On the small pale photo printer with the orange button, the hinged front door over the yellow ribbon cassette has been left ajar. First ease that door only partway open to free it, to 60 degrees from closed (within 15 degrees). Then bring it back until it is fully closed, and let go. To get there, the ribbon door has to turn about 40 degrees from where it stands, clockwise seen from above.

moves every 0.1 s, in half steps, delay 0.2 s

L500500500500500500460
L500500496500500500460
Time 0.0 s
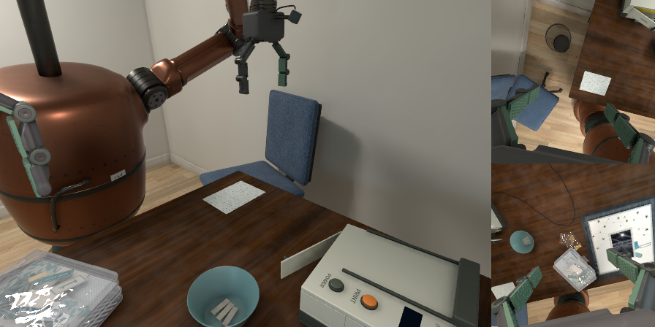C524 R434530293500600500428500431138e347479307 L510528433500600500428500431138e491494514

L499504486500500500460
L498508468498502498460
L496516446496504496460e512490471
L495522424496506496460e517484457
L493530404494508494460
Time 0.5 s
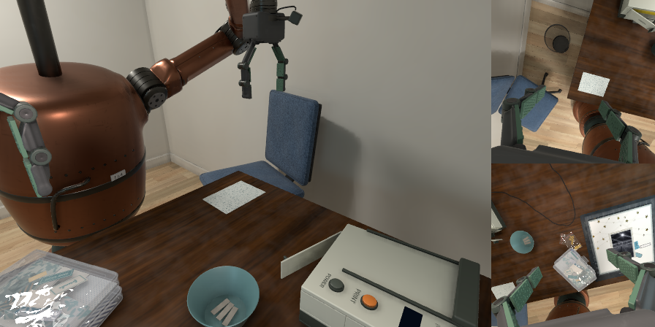C524 R434531293500600500428500431138e347479307 L510529428501600499427500431110e492492511

L494534390492508495460
R498498500 L492536384490508495460
L494538382490508495460
L494540382490508495460
L496540382489508493461
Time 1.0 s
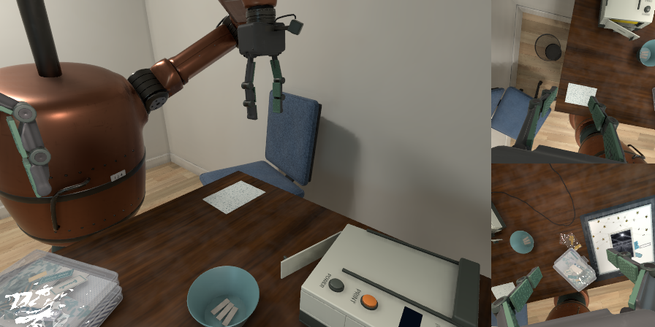C524 R434530293500600500428500431138e347479307 L509537405504600495424500436065e496486496

L496542382489508493500e510478413
L496544382489508493500
L496546384489508493500
L498548386490508495500
L500548386490508495500
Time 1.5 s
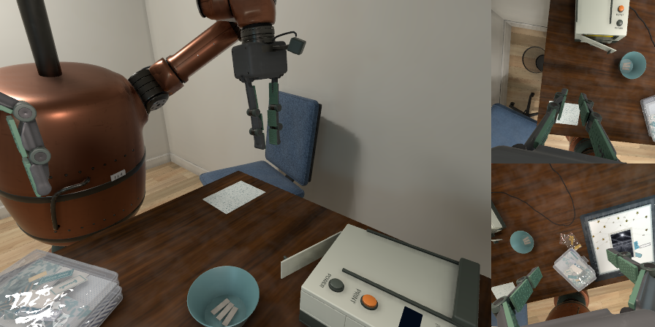C524 R434530293500600500428500431138e347479307 L508547379508599489420500440026e499481476

L500550388490508495500e502504410
L498550390489508493500e500508412
L501550400489508493500
L502548412491508493500
L503542430492506495500
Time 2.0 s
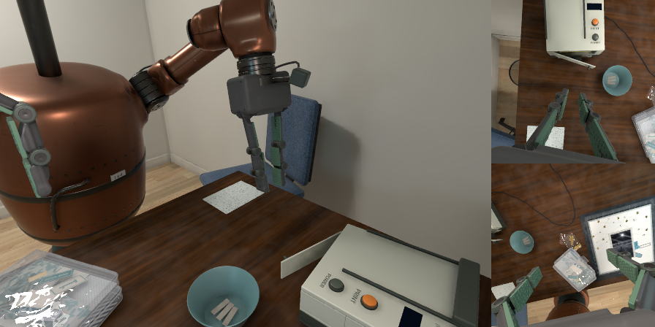C524 R434530293500600500428500431138e347479307 L507558354511598482416500446026e500483455

L502534444
L501524460494502496500
L502516474
L501508486
L502502494
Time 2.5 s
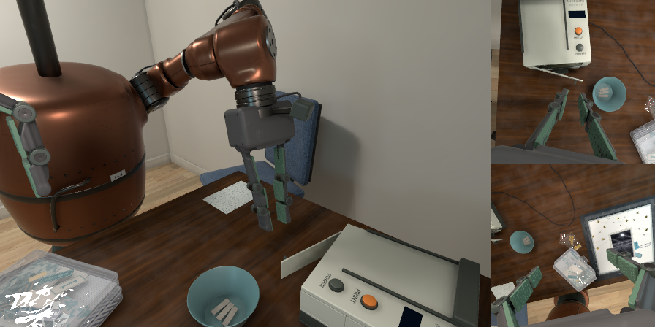C524 R434530293500600500428500431138e347479307 L508566342513597479414500448026e500487445

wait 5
L500498502
hold
hold
hold
L502512498500502500500
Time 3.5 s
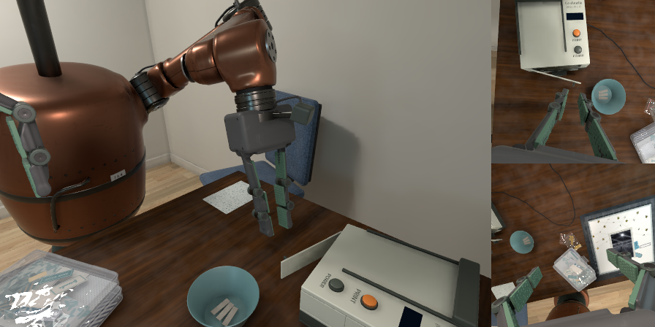C524 R434530293500600500428500431138e347479307 L508566341513597478414500448026e500488445

L504526494
L507548489e505518484
L509560485e505520482
L509562485e505522480
L505554488
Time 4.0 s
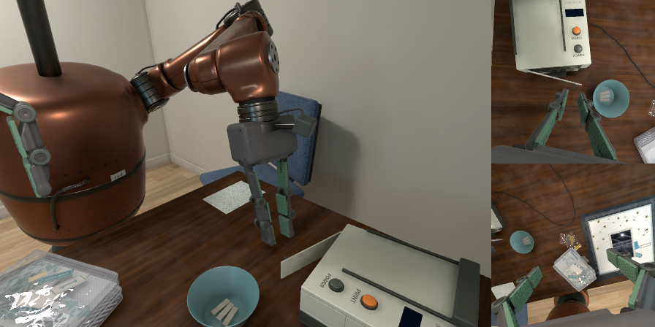C524 R434530293500600500428500431138e347479307 L509573340513597478414500449026e501490442

L503540492
L504526494
L502512498
hold
hold
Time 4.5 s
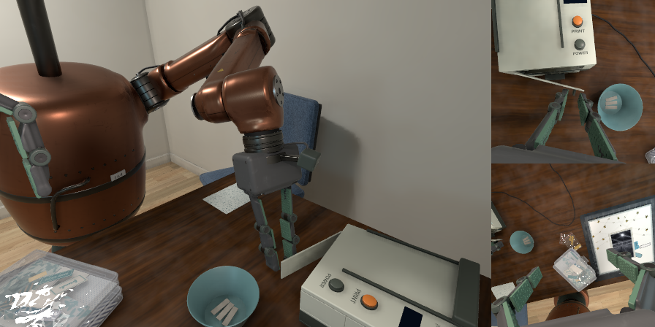C524 R434530293500600500428500431138e347479307 L511582338513597478414500449026e502494439

hold
hold
L500498500500500500474
hold
hold
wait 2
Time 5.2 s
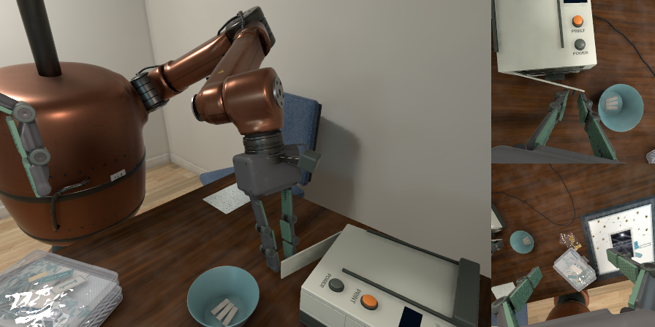C524 R434530293500600500428500431138e347479307 L511582338513597478414500449018e502494439

hold
hold
hold
hold
hold
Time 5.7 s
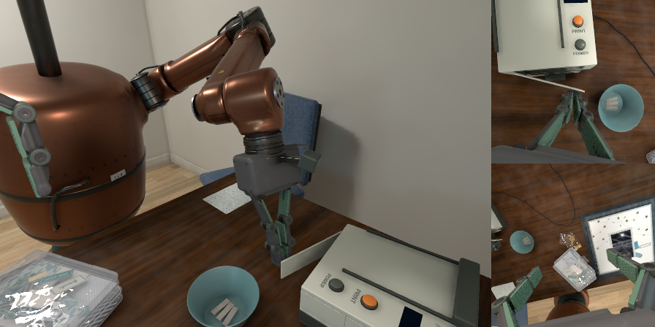C524 R434530293500600500428500431138e347479307 L511582338513597478414500449004e502494439

L496498502500504500500
L494498506500508500500
L493498517500516500500
L490498527500526500500
L491498537500534500500
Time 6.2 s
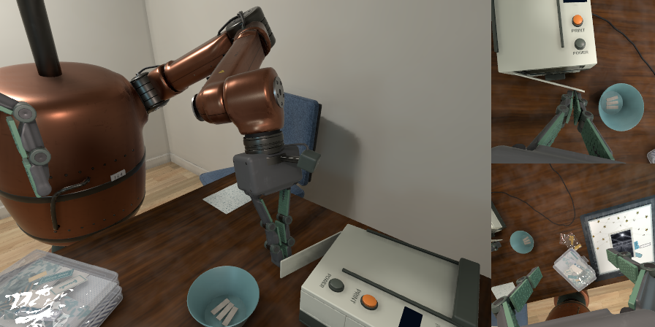C524 R434530293500600500428500431138e347479307 L510582338513597478413500451004e502494440

L491498543498540500500
L493498547500544500500e512500555
L495498548500544500500
L499498548500544498500
L501498548500544498500
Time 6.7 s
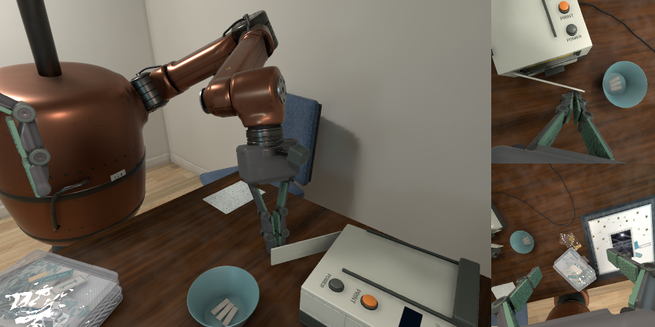C524 R434530293500600500428500431138e347479307 L509582347505597475403499477004e505495452

L505498546500542498500
L507498542500538500500
L506498532500530500500
L506498522500522500500
L503498512
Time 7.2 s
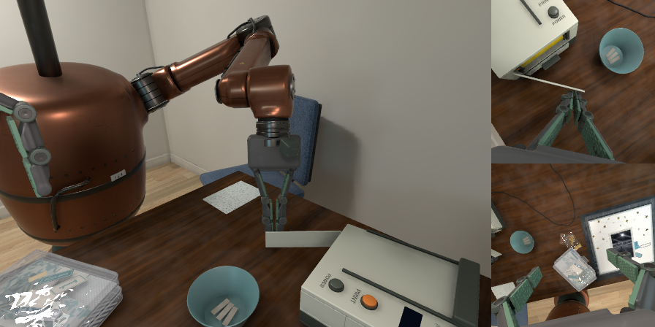C524 R434530293500600500428500431138e347479307 L510582357497597474400500509004e508498462

L500498506500506498500
hold
hold
hold
L498498496500496500500
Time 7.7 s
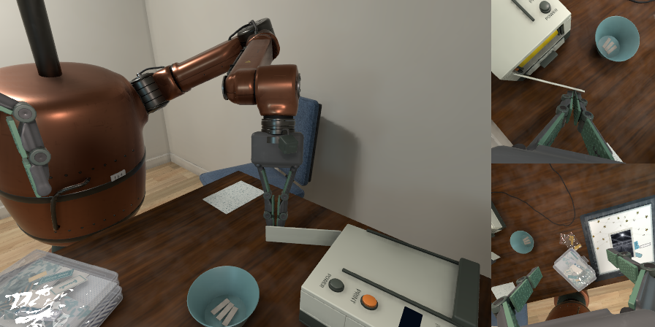C524 R434530293500600500428500431138e347479307 L510582359496597474401500517004e508498464

L495498490500490500500
L492498478500478500500e494488476
L492498466500470500500
L491498457500462500500
L493498452500458500500
L497498450500456500500
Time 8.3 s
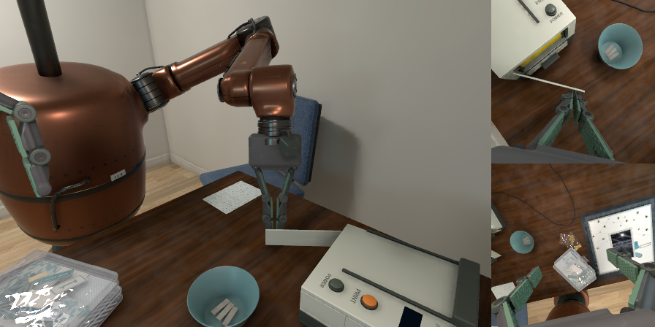C524 R434530293500600500428500431138e347479307 L509582355499597474400500502004e507496458

L499498450500454500500
L503498452500454500500e484490439
L507498451500454500500e482490441
L511498451500456500500e482494439
L513498453500456500500e480494443
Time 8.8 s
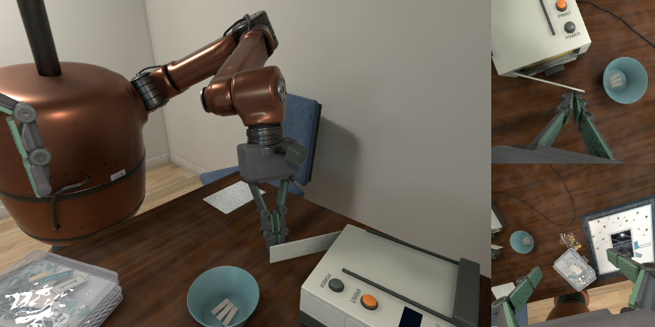C524 R434530293500600500428500431138e347479307 L509582344509597476405500467004e504494445

L515498455498456500500
L517498457498456500500
L519498461498460500500
L520498467498464500500
L516498473498472500500
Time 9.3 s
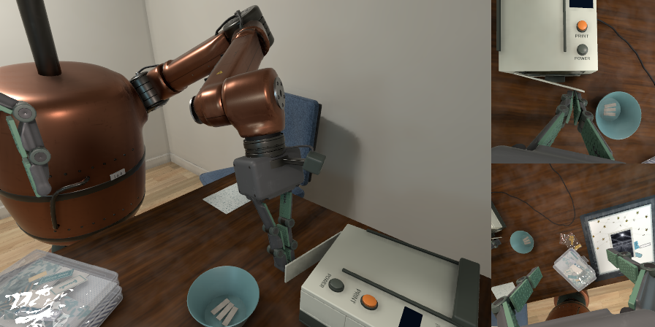C524 R434531293500600500428500431138e347478307 L513582334516597480422500437004e499494432

L513498479498478498500
L509498485498486498500
L505498492498490500500
hold
L500498498
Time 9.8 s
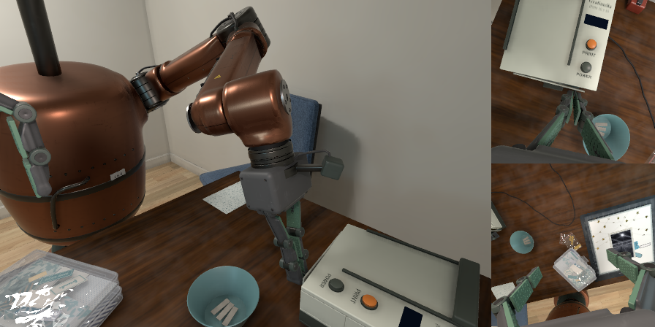C524 R434530293500600500428500431138e347478307 L516582329520597484436500423004e497496426

hold
hold
L498498498500500500530
hold
hold
hold
